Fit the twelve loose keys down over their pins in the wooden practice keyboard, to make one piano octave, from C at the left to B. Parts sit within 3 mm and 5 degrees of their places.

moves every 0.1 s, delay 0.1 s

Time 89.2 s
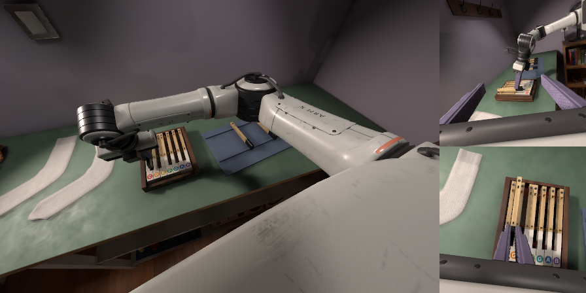C550 R434607326484591539592500538010e517545321 L386560271570512570569514429128e390582177 E473550

R500505500
R500506500
R500508500
R500508500
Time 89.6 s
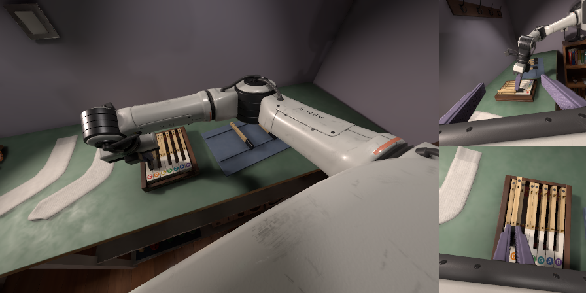C550 R434609325484591539592500538010e517547321 L386560271570512570569514429128e390582177 E473550

R500508500
R500506500
R500504500
R500502500
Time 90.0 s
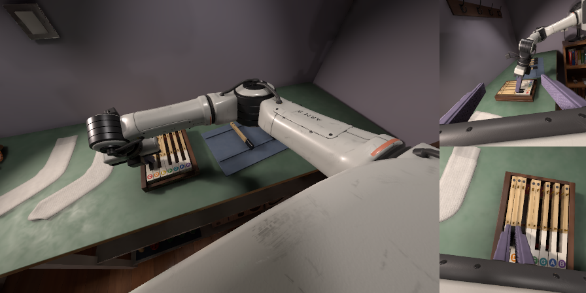C550 R434612325484591539592500538010e517548321 L386560271570512570569514429128e390582176 E473550

hold
hold
R500500500500500500510
R500500500500500500506
hold
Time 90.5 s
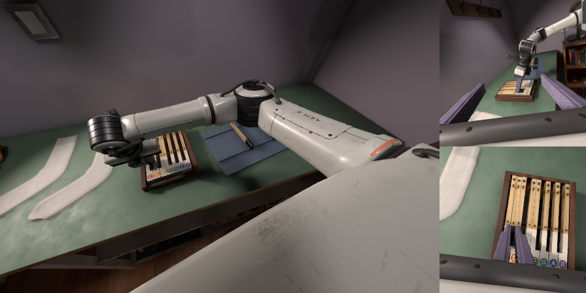C550 R434613325484591539592500538010e517549320 L386560271570512570569514429128e390582177 E473550

hold
hold
hold
R500499500
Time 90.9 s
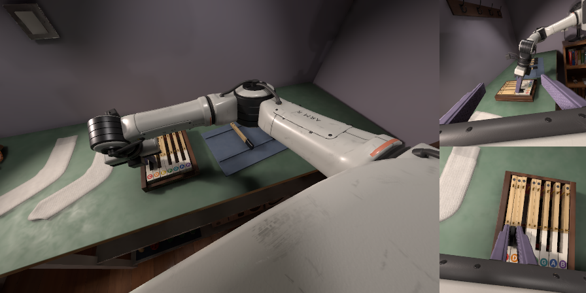C550 R434613325484591539592500538016e517549320 L386560271570512570569514429128e390582177 E473550

R500493500
R502486500500500500505
R508477502
R517473505
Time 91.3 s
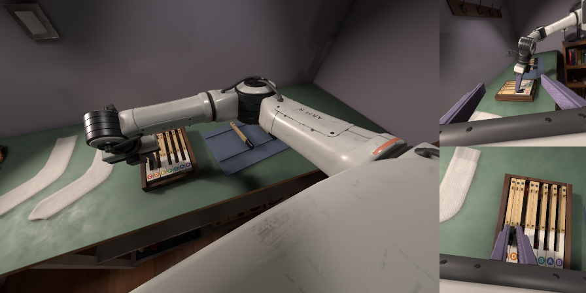C550 R435609326484591539592500538016e518547321 L386560271570512570569514429128e390582177 E473550

R532482510500499500500
R545494514
R550499515500499500500e550495516
R551500515499499499500e551496512
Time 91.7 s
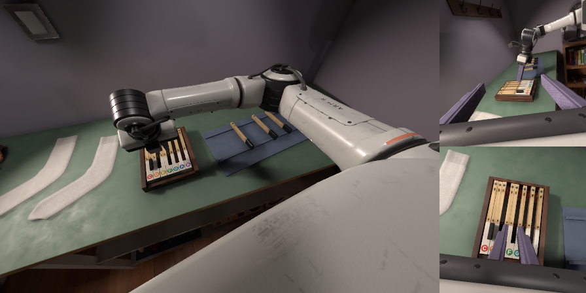C550 R451602331483590539592501539021e531544327 L386560271570512570569514429128e390582176 E473550

R551500515499499499500
R551501514500498499500
R550500515
R550500515500499499500
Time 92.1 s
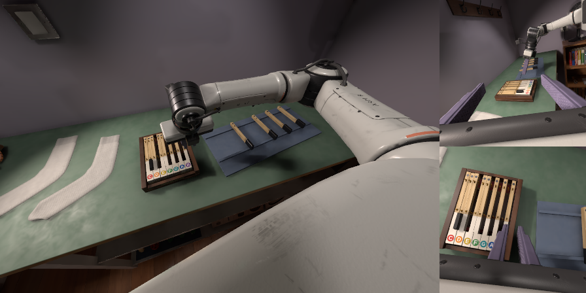C550 R473602337482590539591500542021e555543331 L386560271570512570569514429128e390582176 E473550

R550500515499499499500
R551500515499499499500
R551500514500499500500e556493480
R550500514500499500500
